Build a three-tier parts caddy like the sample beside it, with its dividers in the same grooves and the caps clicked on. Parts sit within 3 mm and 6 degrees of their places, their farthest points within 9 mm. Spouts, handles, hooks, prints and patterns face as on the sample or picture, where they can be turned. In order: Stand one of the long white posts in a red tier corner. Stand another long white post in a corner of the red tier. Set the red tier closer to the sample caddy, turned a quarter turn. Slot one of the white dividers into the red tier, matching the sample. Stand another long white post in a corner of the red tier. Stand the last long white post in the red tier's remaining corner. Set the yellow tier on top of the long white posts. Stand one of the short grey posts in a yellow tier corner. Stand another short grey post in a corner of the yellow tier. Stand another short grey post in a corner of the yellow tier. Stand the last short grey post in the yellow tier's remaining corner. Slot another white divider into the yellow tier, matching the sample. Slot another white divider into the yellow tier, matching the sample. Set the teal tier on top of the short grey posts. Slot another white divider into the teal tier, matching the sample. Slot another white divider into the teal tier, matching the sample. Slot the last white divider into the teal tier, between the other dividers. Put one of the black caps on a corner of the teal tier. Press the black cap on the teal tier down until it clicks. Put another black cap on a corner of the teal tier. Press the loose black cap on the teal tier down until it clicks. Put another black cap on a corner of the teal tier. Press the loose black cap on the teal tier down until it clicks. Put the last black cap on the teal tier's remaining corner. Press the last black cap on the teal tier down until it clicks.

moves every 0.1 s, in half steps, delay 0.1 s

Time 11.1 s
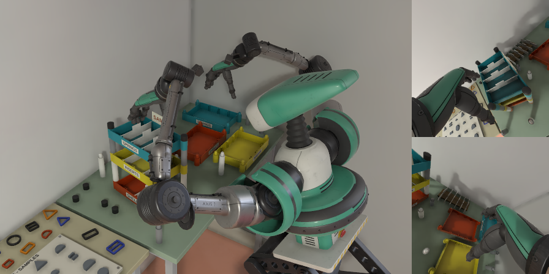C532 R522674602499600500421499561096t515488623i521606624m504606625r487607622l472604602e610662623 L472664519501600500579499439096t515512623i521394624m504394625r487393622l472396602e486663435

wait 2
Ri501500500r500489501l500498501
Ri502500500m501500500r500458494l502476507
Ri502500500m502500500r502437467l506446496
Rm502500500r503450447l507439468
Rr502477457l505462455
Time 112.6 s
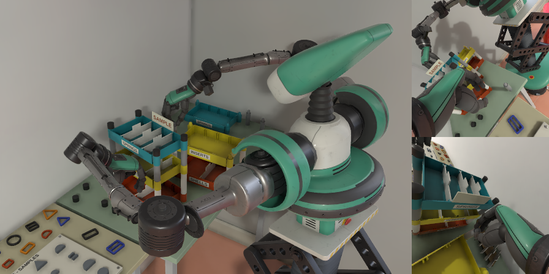C532 R482690572490600500401490487005t515535624i524555625m507555625r490543556l478541551e592639599 L458699487507599507421510439024t515473624i524434626m506433625r490459566l478461559e487658411

R500478500t500499500i500502500m500503500
R503466503500502500500t500498500i500503500m500503500
R513460512500512500500t500492500i500509500m500509500r500499502l500499502e515474498
R526462522500522500500t500491500i500511500m500510501r500498506l501498505e531466502
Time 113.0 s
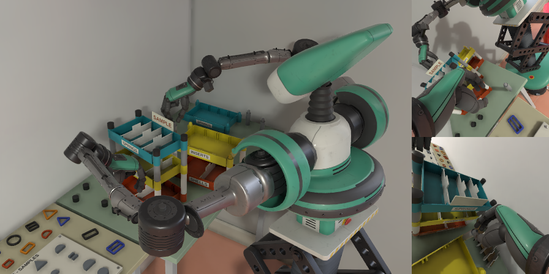C532 R482686572490600500401490487010t515534624i524558626m507558625r490543556l478541551e592638599 L458699487507599507421510439024t515473624i524434626m506433625r490459566l478461559e487658411

R544478538500530500500r500499505e547470508
R556492549500536500500m500504500r500499503l500499503e557476512
R564512554500540500500r500500502l500500502e559486513
R563518553500540500500r500500502e556488511
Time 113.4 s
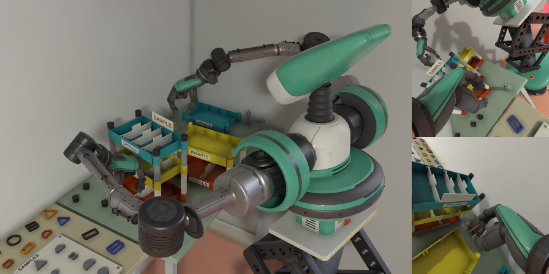C532 R492682580490599502401490510029t515525624i524569626m507568625r490541562l478539556e604632601 L458699487507599507421510439024t515473624i524434626m506433625r490459566l478461559e487658411

R561524554500540500500i499500500r500500502l501500502e554492509
R560522553500540500500r500500502
R561526552500540497500r500500502l500500502
R560524553500538497500
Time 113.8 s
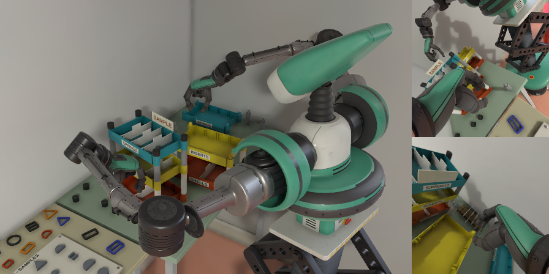C532 R503686590490599504407489534029t515525624i524569626m507569625r490541564l479539558e612631603 L458699487507599507421510439024t515473624i524434626m506433625r490459566l478461559e487658411

R560524553500538497500r500499501l500500501
R561524554500540500500r500499501e543506504
R561524552500540500500
R560524553500540500500
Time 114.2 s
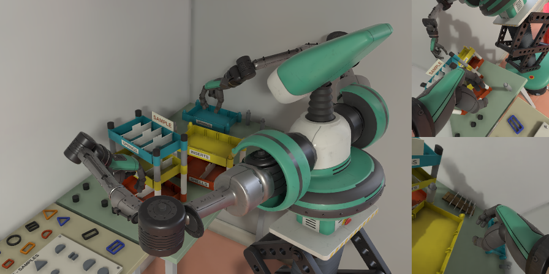C532 R515691601492599506420490558029t515525624i523569626m507569625r490540566l478539559e621633604 L458699487508599507421510439024t515473624i524434626m506433625r490459566l478461559e487658411

R560524553500540497500
R561524554500540497500
R560524553500538497500e530510500
R560524553500538500500e528510499
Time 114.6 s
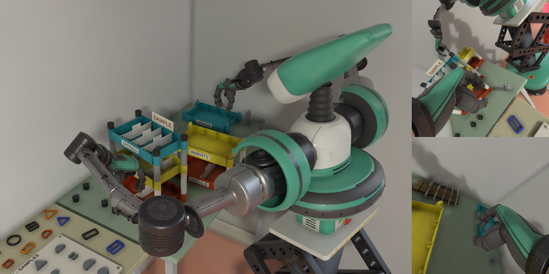C532 R528696612494600507439490579029t515525624i523569626m507569625r490540566l479539560e629636605 L458699487507599507421510439024t515473624i524434626m506433625r490459566l478461559e487658411

R560522553500540500500e528510499
R561524554500540500500e525512499
R561524554501540499500
R561522554501540499500
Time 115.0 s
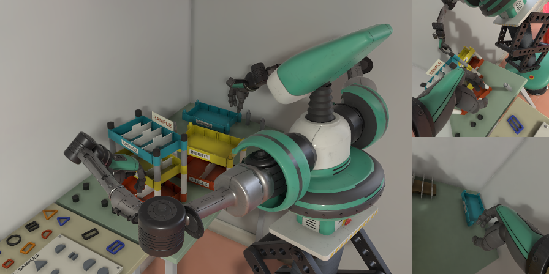C532 R542701624496600508466491594029t515525624i523569626m507569625r490540566l479539560e637639605 L458699487507599507421510439024t515473624i524434626m506433625r490459566l478461559e487658411

R560524553499540499500
R560524553499540499500e520528502
R560524553501540499500e517528502
R560526553501540499500
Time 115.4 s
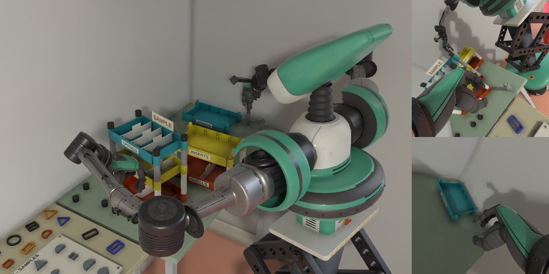C532 R552705633498600508490491599029t515525624i523569626m507569625r490540566l479539560e640642605 L458699487507599507421510439024t515473624i524434626m506433625r490459566l478461559e487658411

R559530552500538500500
R557534550500538500500
R553544546500540500500
R544552541501538499500
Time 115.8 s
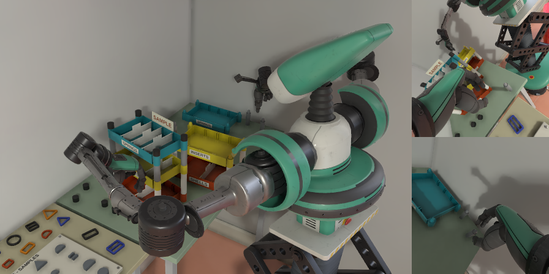C532 R565712644501600509517492598029t515525624i523569626m507569625r490540566l479539560e643647605 L458699487507599507421510439024t515473624i524434626m506433625r490459566l478461559e487657411

R528554526501528499500
R513544512500516500500
R503526503500508500500
hold
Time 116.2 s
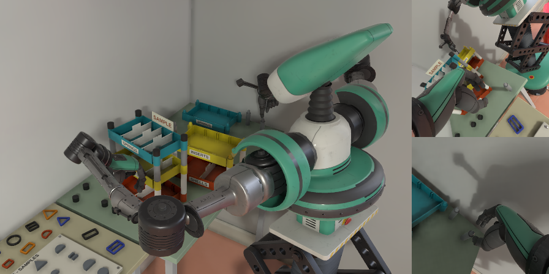C532 R571722650503600508537491592029t515525624i523569626m507569625r490540566l479539560e640650606 L458699487507599507421510439024t515473624i524434626m506433625r490459566l478461559e487658411

hold
hold
hold
R500514500500498500500t500503500i500497500m500498500
R501528501t500505500i500495500m500496500
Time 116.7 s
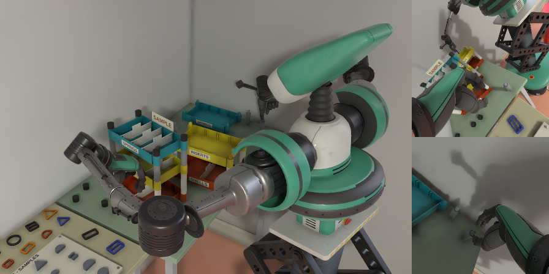C532 R571723650503600508538491592029t515525624i523569626m507569625r490540566l479539560e639650606 L458699487507599507421510439024t515473624i524434626m506433625r490459566l478461559e487657411

R501530501t500505500i500494500m500496500
R500520500t500505500i500494500m500496500
R500510500t500504500i500494500m500496500
Rt500505500i500494500m500496501
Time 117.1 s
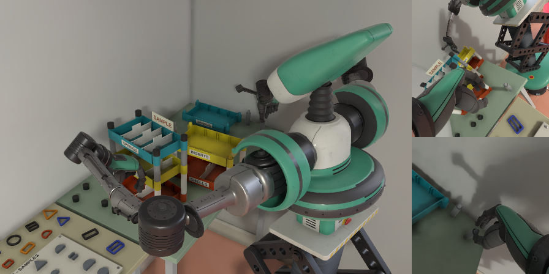C532 R571728650503600508538491592019t515530624i523562626m507564625r490540566l479539560e638652607 L458699487507599507421510439024t515473624i524434626m506433625r490459566l478461559e487657411

Rt500505500i500494500m500496501
Rt500505500i500494500m500495500
Rt500505500i500494500m500494500
R499496499t500500499i500499499m500494499
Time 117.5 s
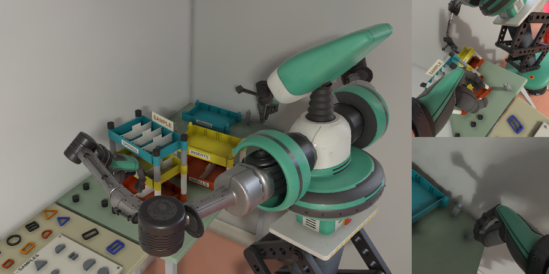C532 R571729650503600508538491592007t515535625i524556626m507558626r490540566l479539560e638652607 L458699487507599507421510439024t515473624i524434626m506433625r490459566l478461559e487657411

R499484499m500494500
R496468496500498500500t501507498i499495498m500498499
R481448485500496500500t501513497i499493498m499499498r500500498l500500498
R462436473500494500500t501513497i499493499m499499498r500500497l501500497
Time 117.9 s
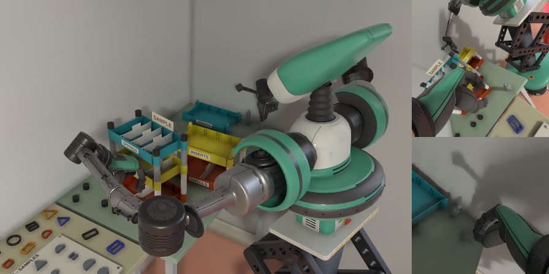C532 R570724650503600508537491593006t515534625i524554626m507555626r490540566l479539559e639651606 L458699487507599507421510439024t515473624i524434626m506433625r490459566l478461559e487658411

R440432458500494500500m499497498
R429440450499494499500i498492498m500496498r500500497l501501497
R422446446500492500500m500495498r500500497
R420450445500492500500e434468501
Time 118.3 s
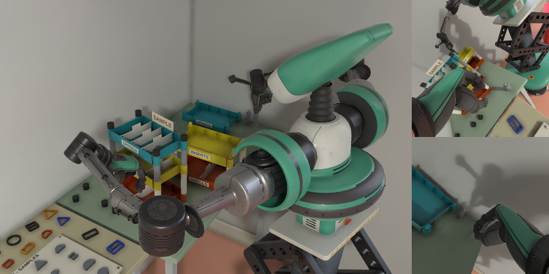C532 R560713643503600508533491594003t514537624i525554627m506556625r490540563l479539556e633648607 L458699487507599507421510439024t515473624i524434626m506433625r490459566l478461559e487657411

R420450442500492500500r500500497l500500498
R420450442500492500500l500500498
R420452442500492500500t502511497r500501497l500500498
R420452445500492500500i498493497l500501498
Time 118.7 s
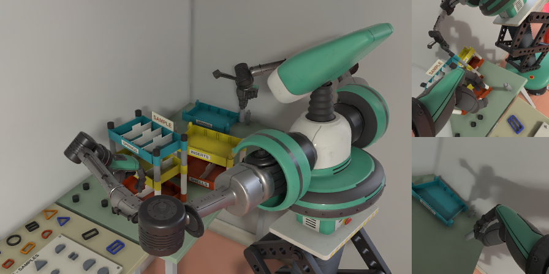C532 R544703631502600509528491596003t514537624i525553626m506556625r490540559l479540554e620642607 L458699487507599507421510439024t515473624i524434626m506433625r490459566l478461559e487657411

R419452444500492500500e426474480
R419452444500492500500r499501499e423470475
R419450444499492501500t502512496l500501499
R420448445499492501500r500501499
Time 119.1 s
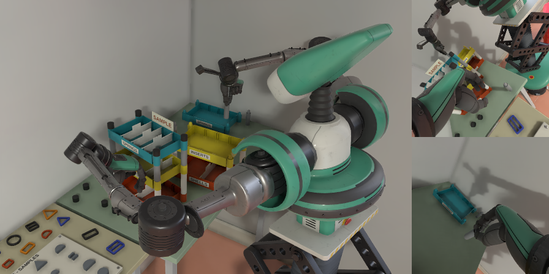C532 R527693620502600509523491597003t514537625i525553626m506556625r490541557l478541552e604637603 L458699487508599507421510439024t515473624i524434626m506433625r490459566l478461559e487658411

R422454443500492500500m500495497r500501499
R422454443500492500500t502512496i497492497m500494497
R419458444500492500500r500501499e427484452
R420466445500492500500e429486447
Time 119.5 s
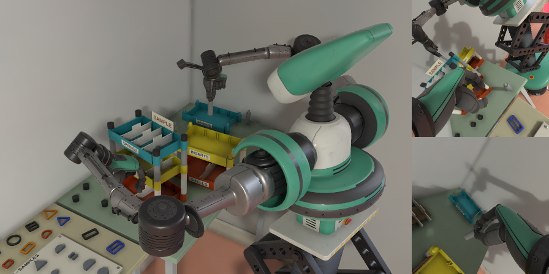C532 R511683608502600508517491598003t514537624i525553626m506556625r490542556l478542551e589634596 L458699487507599507421510439024t515473624i524434626m506433625r490459566l478461559e487657411

R433488452501494501500e440494453
R450506462500496503500e456506468
R472528480e474520487
R487526493e490512496
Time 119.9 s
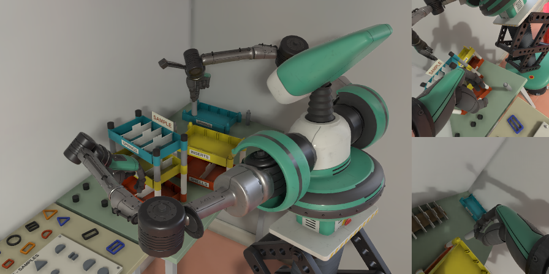C532 R497680598502600509513491599003t514537624i524553626m506556625r490543556l478542551e577633587 L458699486508599507421510439024t515473624i524434626m506433625r490459566l478461559e487658411

R499524499500498500500
hold
hold
hold
